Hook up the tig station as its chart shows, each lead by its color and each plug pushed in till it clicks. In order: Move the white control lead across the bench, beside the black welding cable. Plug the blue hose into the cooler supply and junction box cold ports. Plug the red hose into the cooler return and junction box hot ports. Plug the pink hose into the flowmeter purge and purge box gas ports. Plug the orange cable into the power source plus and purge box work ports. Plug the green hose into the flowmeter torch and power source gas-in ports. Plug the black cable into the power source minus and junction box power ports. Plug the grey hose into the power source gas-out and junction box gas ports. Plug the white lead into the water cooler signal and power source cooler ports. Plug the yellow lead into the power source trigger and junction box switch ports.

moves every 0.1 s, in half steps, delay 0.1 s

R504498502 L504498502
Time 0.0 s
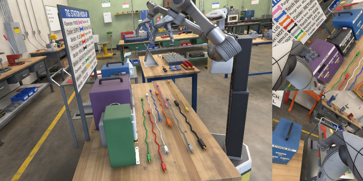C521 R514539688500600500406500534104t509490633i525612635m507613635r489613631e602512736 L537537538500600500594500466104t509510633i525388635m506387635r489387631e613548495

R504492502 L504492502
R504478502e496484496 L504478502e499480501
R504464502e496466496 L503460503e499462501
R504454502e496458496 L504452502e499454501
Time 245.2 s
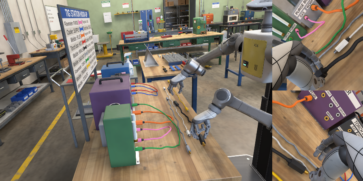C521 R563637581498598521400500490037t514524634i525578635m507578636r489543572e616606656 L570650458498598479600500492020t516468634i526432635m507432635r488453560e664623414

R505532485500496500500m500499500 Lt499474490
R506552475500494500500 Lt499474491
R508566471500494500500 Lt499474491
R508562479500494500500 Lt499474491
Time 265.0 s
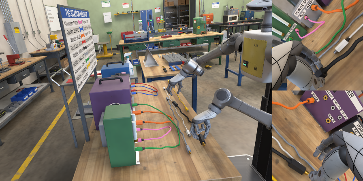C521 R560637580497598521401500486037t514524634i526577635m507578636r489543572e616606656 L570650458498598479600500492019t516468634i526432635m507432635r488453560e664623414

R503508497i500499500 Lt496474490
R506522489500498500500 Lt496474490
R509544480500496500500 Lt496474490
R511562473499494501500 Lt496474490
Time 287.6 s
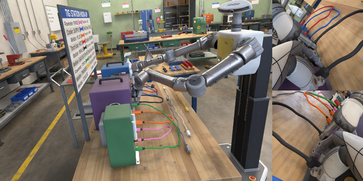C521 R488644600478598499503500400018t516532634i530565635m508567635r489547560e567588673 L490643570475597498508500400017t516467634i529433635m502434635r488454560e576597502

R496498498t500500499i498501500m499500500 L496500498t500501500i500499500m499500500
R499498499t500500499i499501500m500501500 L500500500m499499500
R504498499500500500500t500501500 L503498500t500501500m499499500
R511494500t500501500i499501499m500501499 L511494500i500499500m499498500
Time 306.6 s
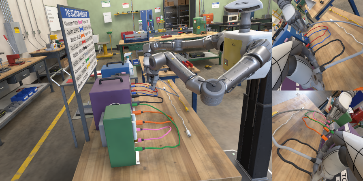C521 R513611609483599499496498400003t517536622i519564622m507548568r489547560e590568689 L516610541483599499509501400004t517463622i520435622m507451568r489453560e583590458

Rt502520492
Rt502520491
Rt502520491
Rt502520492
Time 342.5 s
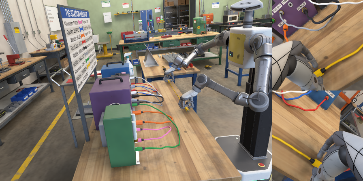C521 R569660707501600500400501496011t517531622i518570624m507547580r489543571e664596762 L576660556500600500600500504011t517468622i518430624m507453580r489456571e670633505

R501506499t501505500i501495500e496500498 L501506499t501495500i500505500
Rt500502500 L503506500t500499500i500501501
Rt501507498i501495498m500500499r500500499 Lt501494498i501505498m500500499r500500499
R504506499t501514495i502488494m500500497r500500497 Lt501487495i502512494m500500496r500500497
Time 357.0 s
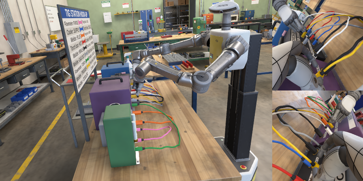C521 R491622626471596500502500400016t516529622i518575623m507548574r489545566e565576712 L494622558469595498505499400016t516472622i517425623m507454575r489455567e587593504

R572450507500494500500m500499505e511478539 L574450502500506497500m500499504r500501504
R582452508500490497500r500499503e517476544 L583450501500508497500
R589454516500488497500m500500502e521476549 L591452497501512499500m500500502
R591454518500484497500 L594452495501516499500
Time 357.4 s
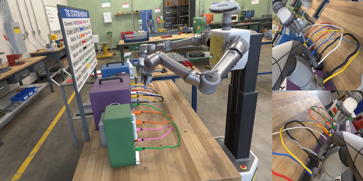C521 R506612627471596499507501400015t516528622i518573624m507547579r489543571e569572720 L509613558469595499501499400016t516472622i518427624m507453579r489456571e593592496

R591452521500480497500 L595452490500520497500
R593450523500478497500 L595452487500524497500
R593450526500476497500 L592450487500524497500
R586454524500476497500 L588452489502522496500
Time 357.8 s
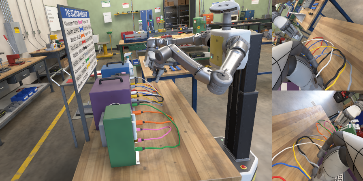C521 R528601632471596494524501403016t516528622i518573624m507547580r489543571e576565734 L531601555469595504484499401016t516472622i518427624m507453580r489456571e605587484

R574458521500480497500 L578458490502520496500
R562466516500484497500 L563468491500516497500
R544476511500488497500 L543476493500512497500
R525486506 L526486495500508497500
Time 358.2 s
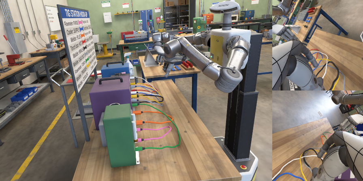C521 R541594635472596491535501406016t516528622i518573624m507547580r489543571e581561739 L545594553470595508472499404016t516472622i518427624m507453580r489456571e611583478

R511494503 L511494500
hold
R501498501500498500500
L503498500
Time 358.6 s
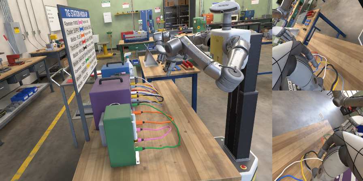C521 R542593635473596490536501407016t516528622i518573624m507547580r489543571e581561740 L546593553471595508471499404016t516472622i518427624m507453580r489456571e611582478

hold
hold
hold
hold
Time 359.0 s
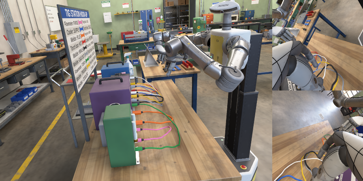C521 R542593635473596490537501407016t516528622i518573624m507547580r489543571e581561740 L546593553471595508471499404016t516472622i518427624m507453580r489456571e611582478

hold
hold
hold
hold
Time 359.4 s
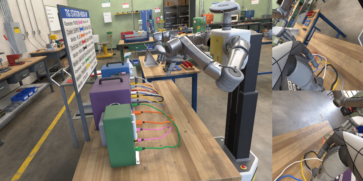C521 R542593635473596490537501407016t516528622i518573624m507547580r489543571e581561740 L546593553471595508471499404016t516472622i518427624m507453580r489456571e611582478

done
